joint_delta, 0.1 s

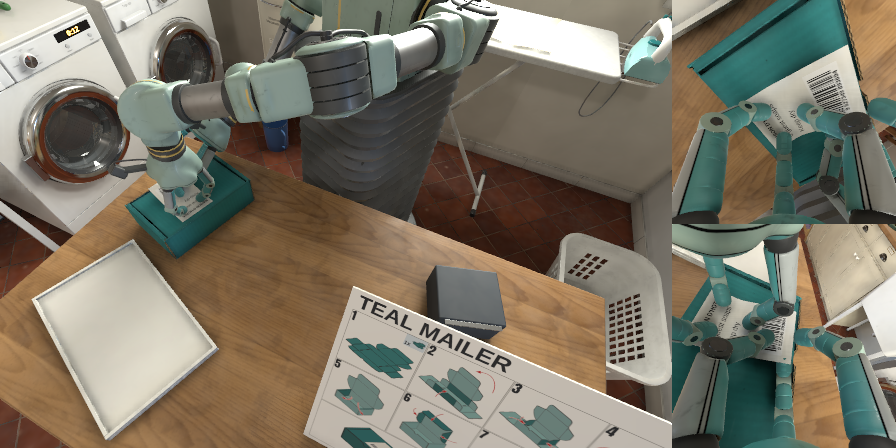R joints 32 6 -40 117 132 110 -87, 585 -50 922, 86 3 -50, 1 -100 -4, 26, tips 0 -20 146, 18 10 147, -19 11 147. L joints 100 8 -116 65 -88 78 -54, 603 19 908, 2 -14 -99, 15 -98 14, 32, tips 0 24 147, 21 -12 146, -20 -12 146. Torso joints 341. Base. Camera 693 550 1466, -42 -41 -81, -74 67 5

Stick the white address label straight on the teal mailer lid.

R500499501498501497501502t500500500i500500500m498501500 L495483488481496511494501t500500500i500499500m500500500 B500500500
